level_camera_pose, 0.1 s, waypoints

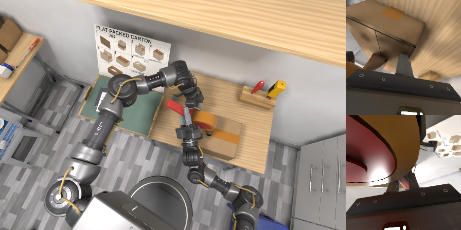R 51 770 292, -19 -35 92, -57 80 19, 22. L 143 917 343, 41 83 -38, 30 27 92, 0. Base. Camera 1046, 1 94 33, 100 -1 0
R513693323481465592443580519022 L536729336541583462530527592000 B500500500

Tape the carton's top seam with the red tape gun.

R500696328480467592445582518000 L536732336540583462529528592000
